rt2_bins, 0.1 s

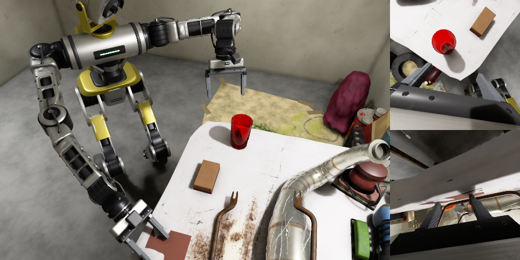R 772 -98 16, 76 39 -52, -46 89 0, 66. L 454 307 184, 31 -10 -95, -38 -92 -3, 108. Camera 1112 -142 772, -64 32 -70, 45 89 -1

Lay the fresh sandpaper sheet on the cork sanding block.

0 128 128 127 128 128 128 102 128 128 128 128 128 128 6
